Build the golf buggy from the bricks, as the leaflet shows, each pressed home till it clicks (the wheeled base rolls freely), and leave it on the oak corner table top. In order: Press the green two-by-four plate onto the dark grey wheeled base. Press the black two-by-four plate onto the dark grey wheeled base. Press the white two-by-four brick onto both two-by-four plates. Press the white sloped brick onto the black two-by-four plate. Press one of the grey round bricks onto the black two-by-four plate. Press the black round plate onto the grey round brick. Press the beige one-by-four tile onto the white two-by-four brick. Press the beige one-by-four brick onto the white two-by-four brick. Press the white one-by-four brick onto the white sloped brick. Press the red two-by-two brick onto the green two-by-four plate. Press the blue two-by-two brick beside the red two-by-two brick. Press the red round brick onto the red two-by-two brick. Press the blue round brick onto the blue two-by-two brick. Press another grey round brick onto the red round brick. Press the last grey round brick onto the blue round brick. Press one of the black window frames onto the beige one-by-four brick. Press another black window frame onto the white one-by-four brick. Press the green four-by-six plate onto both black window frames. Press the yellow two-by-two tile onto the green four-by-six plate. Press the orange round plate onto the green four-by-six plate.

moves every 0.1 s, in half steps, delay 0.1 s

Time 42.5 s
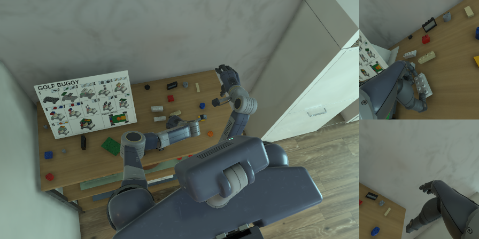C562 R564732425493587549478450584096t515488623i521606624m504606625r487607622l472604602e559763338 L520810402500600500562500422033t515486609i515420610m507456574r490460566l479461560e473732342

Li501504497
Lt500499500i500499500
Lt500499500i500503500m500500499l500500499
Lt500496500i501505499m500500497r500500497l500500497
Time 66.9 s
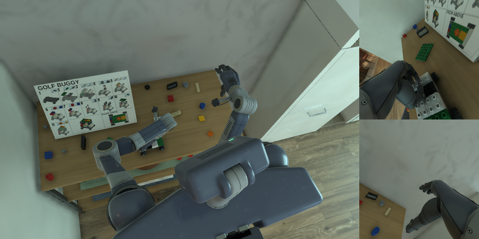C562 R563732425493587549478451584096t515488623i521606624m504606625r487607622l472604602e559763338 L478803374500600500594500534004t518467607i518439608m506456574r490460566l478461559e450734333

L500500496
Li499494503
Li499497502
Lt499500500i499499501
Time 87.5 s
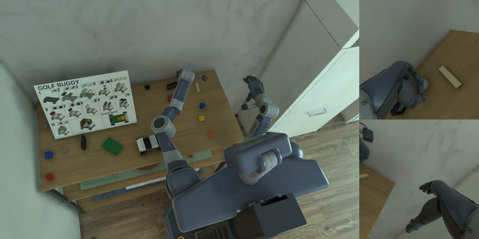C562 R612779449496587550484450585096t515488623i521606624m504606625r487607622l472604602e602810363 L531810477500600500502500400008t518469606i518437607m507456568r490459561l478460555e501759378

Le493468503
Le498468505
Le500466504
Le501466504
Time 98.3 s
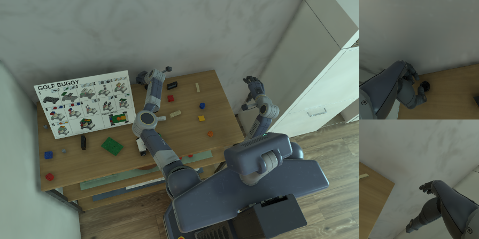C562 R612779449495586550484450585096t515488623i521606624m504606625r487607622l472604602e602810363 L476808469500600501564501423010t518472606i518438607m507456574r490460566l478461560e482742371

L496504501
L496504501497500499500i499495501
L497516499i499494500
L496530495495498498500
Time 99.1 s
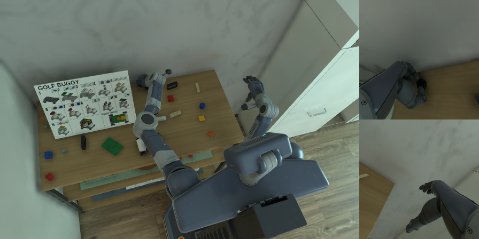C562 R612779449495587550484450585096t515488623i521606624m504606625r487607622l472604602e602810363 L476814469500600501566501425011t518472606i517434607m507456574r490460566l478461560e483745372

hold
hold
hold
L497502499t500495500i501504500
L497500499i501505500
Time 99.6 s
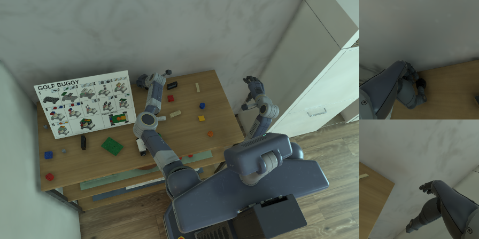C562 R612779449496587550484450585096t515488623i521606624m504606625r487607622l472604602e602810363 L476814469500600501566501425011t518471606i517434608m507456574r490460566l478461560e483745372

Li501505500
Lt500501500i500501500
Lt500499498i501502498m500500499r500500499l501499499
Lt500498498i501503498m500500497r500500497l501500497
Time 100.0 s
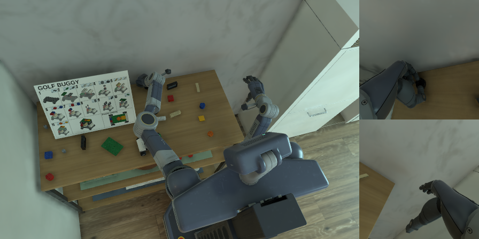C562 R612779449496587550484450585096t515488623i521606624m504606625r487607622l472604602e602810363 L475814469500600501566500425007t518470607i518438608m507456574r490460566l478461560e483745372

L500502496t500496498i501504498
Lm500500497r500500497l500500497
Lm500500497r500500497l500500497
Lm500500497
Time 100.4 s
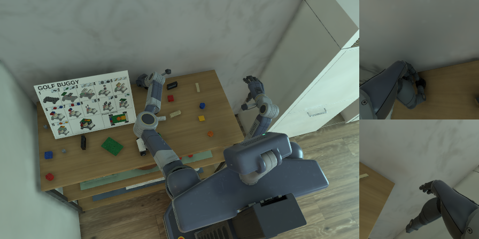C562 R612779449496587550484450585096t515488623i521606624m504606625r487607622l472604602e602810363 L476814469500600500566500425007t518469607i518438608m507456570r490460562l479461556e483745372

Lm500500497r500500497l500499498
L500494496
L500484496m500500497r500499498l500499499
L501468487500506500500t500498499i500503499m500500499l500499499
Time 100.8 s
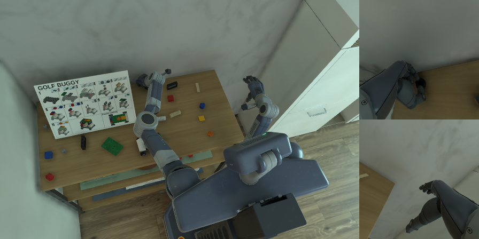C562 R612779449496587550484450585096t515488623i521606624m504606625r487607622l472604602e602810363 L476813469500600500565499424007t518469607i518438608m507456567r490460559l478460554e483744372

L503456471500516500500r500499500
L502454445500532500500m500500501l500500501e429458446
L507456424500548500500m500500502r500499501e416454423
L508462405500558500500e412466403
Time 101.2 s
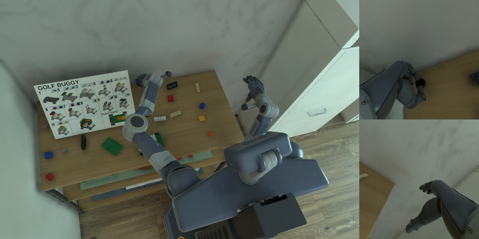C562 R612779449495587550484450585096t515488623i521606624m504606625r487607622l472604602e603810362 L476804458500600500546500411007t518469607i518438608m507456567r490459559l478460554e468735360

L511470392499564498500t500497499e418482390
L513474385499566498500i501504498m500500499e429494386
L511478382499566498500t500496498r499500499l501500499e441514388
L511484382499566498500m500500498e453526385
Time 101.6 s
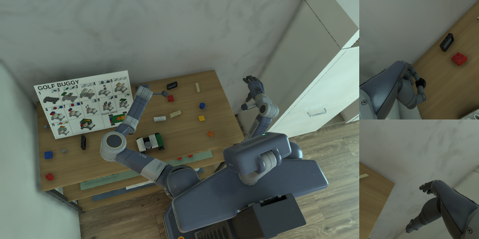C562 R612779449496587550484450585096t515488623i521606624m504606625r487607622l472604602e602810363 L479798434499600500499500400007t518469607i518438608m507456567r490458560l478460554e452733334

L513488381499568498500e466536391
L513492381497568499500r500500499e477550404
Re501498497 L511492382497568499500e488548410
L513496381499568498500e496546418
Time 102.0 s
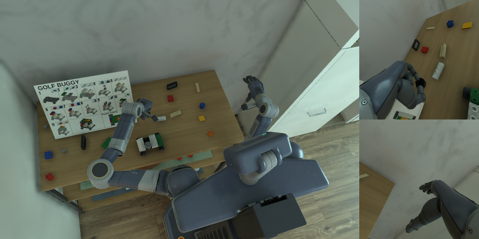C562 R612779449496587550484450585096t515488623i521606624m504606625r487607622l472604602e603810362 L481796407499600500450500413007t518469607i518438608m507456566r490458559l479460553e446741311

L512498383499568498500e501540426
L512498390499566498500e505530442
L513502396497564499500e507526457
L511506414497554499500e506518472
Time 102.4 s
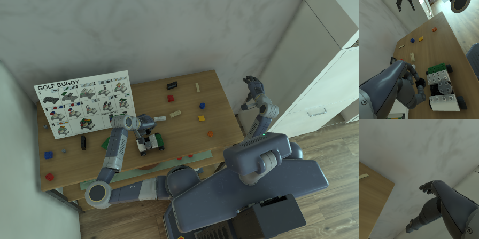C562 R612779449496587550484450585096t515488623i521606624m504606625r487607622l472604602e602810363 L483796383499600501415500448007t518469607i518438608m507456566r490458559l479460553e447749296

L507508437497540499500
L505506464497524499500
L503502486499510498500
L501500497t500497499i500504499
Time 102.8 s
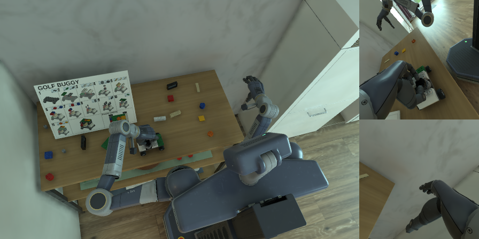C562 R612779449496587550484450585096t515488623i521606624m504606625r487607622l472604602e602810363 L484797374500600500406500466007t518469607i518438608m507456566r490458559l479460553e448750293

Li500503499m500500501r500500501
Ll500500501
L502500499498502501500m500500502
L501504497499506503500r500500501
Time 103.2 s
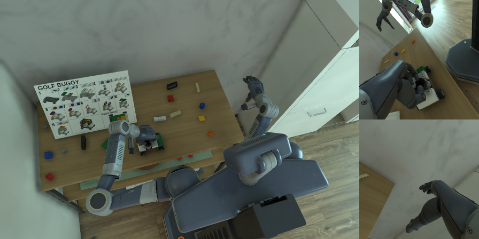C562 R612779449496587550484450585096t515488623i521606624m504606625r487607622l472604602e602810363 L484797374500600500406500466007t518469607i518438608m507456567r490459559l479460554e448751293

L501504497501506502500
L502504499
L502504499
L502504499
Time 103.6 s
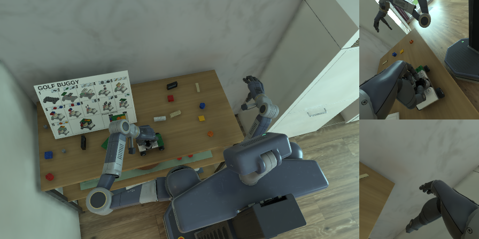C562 R612779449496587550484450585096t515488623i521606624m504606625r487607622l472604602e602810363 L484799374500600500405500469007t518469607i518438608m507456568r490459560l478460554e448751294

hold
L502502499
hold
hold
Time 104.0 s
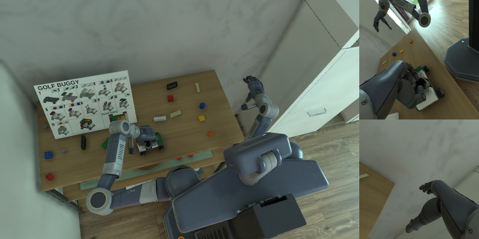C562 R612779449496587550484450585096t515488623i521606624m504606625r487607622l472604602e602810363 L484799374500600500405500469007t518469607i518438608m507456568r490459560l478460554e448752294

hold
L501504497
L501510497i501504498
L501512497m500500499r500500499
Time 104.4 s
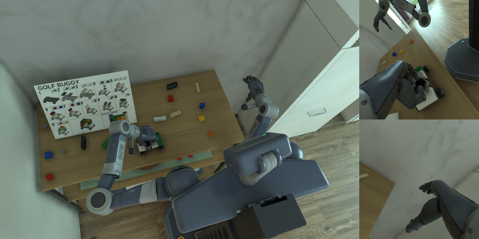C562 R612779449496587550484450585096t515488623i521606624m504606625r487607622l472604602e602810363 L484799374500600500405500469007t518469606i518438608m507456568r490459560l478460554e448752294

L501514497500500500500m500500498l500500499
L501516497t500496499
L501516497r500499499
L499516498
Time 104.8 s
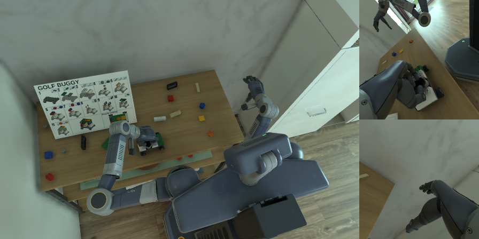C562 R612779449496587550484450585096t515488623i521606624m504606625r487607622l472604602e602810363 L484800374500600501405500469007t518469606i518437607m507456566r490458559l478460554e448753294

hold
L499510496
L499506496
L499502498
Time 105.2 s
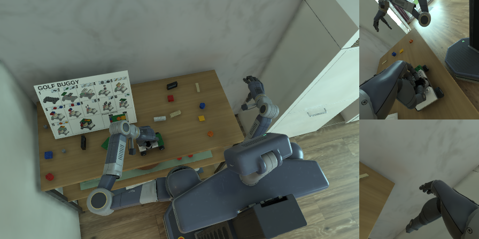C562 R612779449496587550484450585096t515488623i521606624m504606625r487607622l472604602e602810363 L484800374500600500405500469007t518469606i518437607m507456566r490458559l478460553e448753294

L501500497
L501498497e499494498
Le499494498
Lt500497498
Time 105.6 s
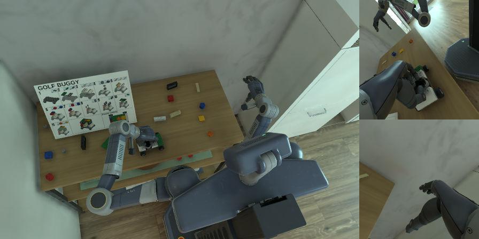C562 R612779449496587550484450585096t515488623i521606624m504606625r487607622l472604602e602810363 L484800374500600500405500469007t518469607i518438608m507456566r490458559l478460553e448752294

hold
Lm500500501r500501501l501500501
hold
Lm500500502
Ri499500500m500493500r500499500
Ri497500500m500467494r500480501l501492504
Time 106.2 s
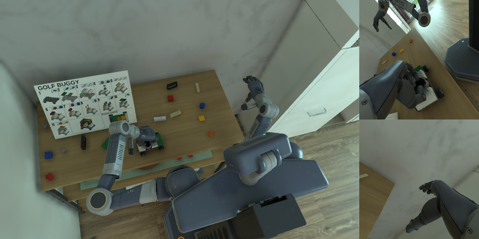C562 R612779449496587550484450585096t515488623i521606624m504606625r487607622l472604602e602810363 L484800374500600500405500469007t518469607i518438608m507456567r490459560l479460554e448752294

Ri495500500m501444473r501448487l503463506
Ri495500500m502449457r502437457l507439486
Rm501472460r502457447l506446460
Rr502485460l505472455
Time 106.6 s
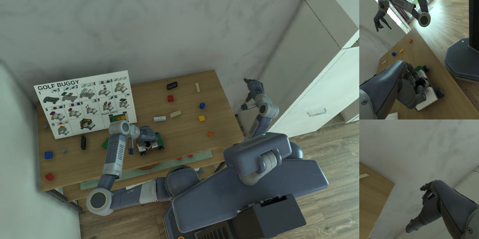C562 R612779449496587550484450585073t515488623i516605624m505547592r489545595l476552601e602810363 L484800374500600500405500469007t518469607i518438608m507456568r490459560l479460554e448752294

Rm501498492r501499486l501496473
Rm501499495r500500498l500500491
Rr500500498
Rm500500497l500500498
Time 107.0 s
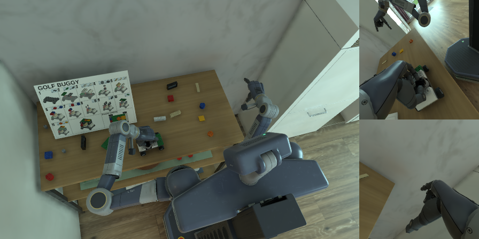C562 R612779449496587550484450585072t515488623i515605624m506544575r490540569l479538563e602810363 L484800374500600500405500469007t518469607i518438608m507456568r490459560l479460554e448752294

hold
Rr500500498l500500498
Rl500500498
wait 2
R501474497t500505502i500489502 L502498499t500498499i500502499
R503442497t500512501i500483498 L502496499t500499500i500501500
